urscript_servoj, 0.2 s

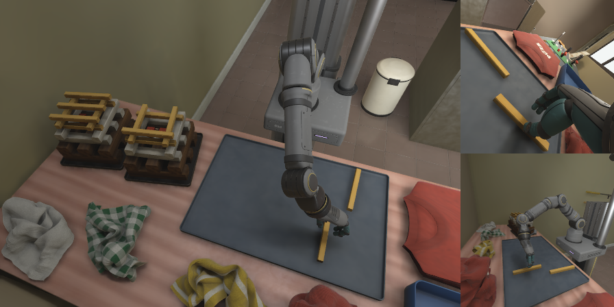R joints 6 46 21 75 26 57 -94, 538 177 55, 0 0 -100, 1 100 0, 26, tips 12 20 104, 17 58 106, 4 59 106. Torso joints 536. Base. Camera 904 56 790, -56 -23 -80, -34 94 -3
servoj([0.0974, 0.7983, 0.3702, 1.3062, 0.4507, 1.0034, -1.6437])
rq_move(172)
set_thumb([0.012, 0.020, 0.104])
set_index([0.017, 0.058, 0.106])
set_middle([0.004, 0.059, 0.106])
set_torso([0.536])
set_base([0.000, 0.000, 0.0000])

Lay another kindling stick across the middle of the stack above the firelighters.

servoj([0.0956, 0.8369, 0.3674, 1.2882, 0.4468, 0.9890, -1.6583])
rq_move(170)
set_base([0.000, 0.000, -0.0002])
